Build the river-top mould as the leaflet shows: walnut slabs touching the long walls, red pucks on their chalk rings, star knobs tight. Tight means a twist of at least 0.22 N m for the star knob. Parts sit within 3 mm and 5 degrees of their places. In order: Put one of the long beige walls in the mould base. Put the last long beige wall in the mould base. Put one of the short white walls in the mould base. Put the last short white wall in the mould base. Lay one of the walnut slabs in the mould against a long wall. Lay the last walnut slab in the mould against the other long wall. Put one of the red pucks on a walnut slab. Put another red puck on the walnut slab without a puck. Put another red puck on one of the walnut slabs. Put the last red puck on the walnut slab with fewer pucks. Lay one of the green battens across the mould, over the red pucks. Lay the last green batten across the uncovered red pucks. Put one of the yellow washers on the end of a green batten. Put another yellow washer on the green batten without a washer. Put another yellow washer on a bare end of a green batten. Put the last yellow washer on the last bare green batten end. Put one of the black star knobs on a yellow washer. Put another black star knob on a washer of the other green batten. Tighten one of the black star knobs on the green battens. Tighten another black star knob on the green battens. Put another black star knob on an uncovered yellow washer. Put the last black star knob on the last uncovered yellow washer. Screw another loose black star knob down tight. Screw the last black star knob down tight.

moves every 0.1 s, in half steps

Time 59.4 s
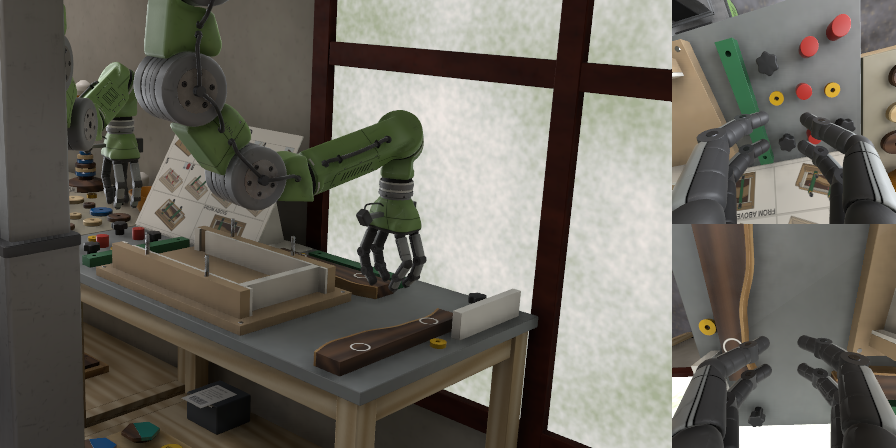C514 R531623622499600501427499568031t519477647i518523647m482523647r482477647e470569576 L385615723501600500447501585034t518525646i518475647m482475647r482525647e378563647

R631508491
R629508491
R616506492498500496500
R599504493
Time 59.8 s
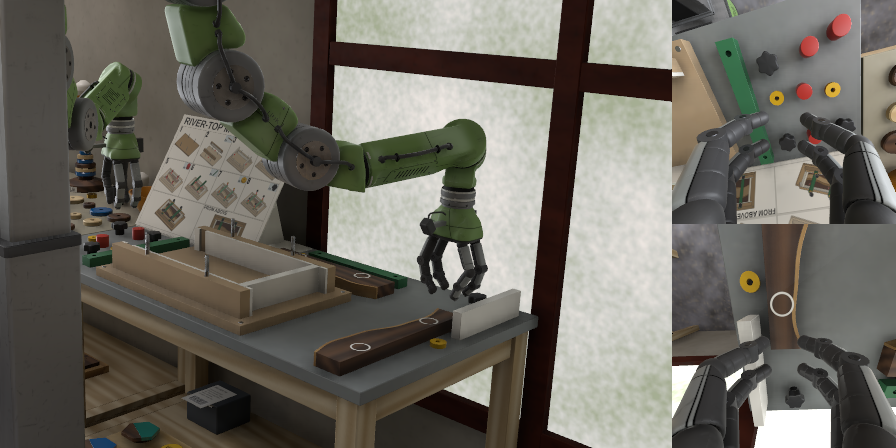C514 R557625620499600500427499568031t519477647i518523647m482523647r482477647e490561583 L385615723501600500447501585034t518525646i518475647m482475647r482525647e378563647

R574502495
R549502497
R524500501
hold
